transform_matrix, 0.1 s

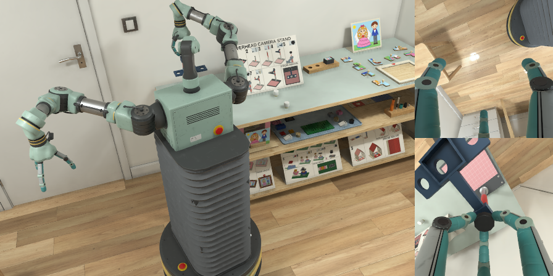R 571 -198 345, 0 0 -100, 97 25 0, 32, tips 0 -24 146, 22 12 146, -19 11 146. L 49 608 252, 0 0 -100, 0 -100 0, 142, tips 0 82 147, 71 -41 147, -71 -41 147. Base. Camera -1270 529 1216, 74 -33 -59, -45 -89 -7
right matrix: -0.250 0.968 -0.002 0.571 0.968 0.250 -0.001 -0.198 0.000 -0.002 -1.000 0.345; gripper: 0.032; thumb: 0.000 -0.024 0.146; index: 0.022 0.012 0.146; middle: -0.019 0.011 0.146
left matrix: 1.000 0.000 -0.002 0.049 0.000 -1.000 -0.002 0.608 -0.002 0.002 -1.000 0.252; gripper: 0.142; thumb: 0.000 0.082 0.147; index: 0.071 -0.041 0.147; middle: -0.071 -0.041 0.147
base: 0.000 0.000 0.000

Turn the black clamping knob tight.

right matrix: -0.334 0.943 -0.003 0.571 0.943 0.334 -0.002 -0.197 -0.001 -0.003 -1.000 0.346; gripper: 0.035; thumb: 0.000 -0.026 0.146; index: 0.024 0.013 0.146; middle: -0.021 0.013 0.146
